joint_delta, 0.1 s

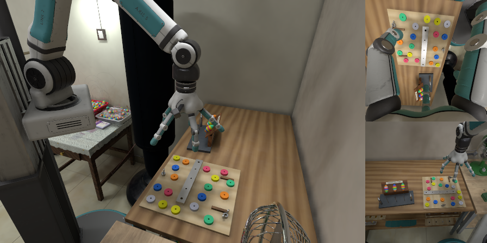R joints 39 17 115 0 48 -125, 423 -295 266, 0 0 -100, 8 100 0, 147, tips 0 -82 147, 113 -36 129, 48 66 147, -48 66 147, -113 -36 129. Torso joints 744. Camera 169 -811 612, 38 80 -46, 90 -43 1

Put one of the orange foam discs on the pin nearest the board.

R495508509500484557483t500508500i500500500m494492500r506492500l500500500
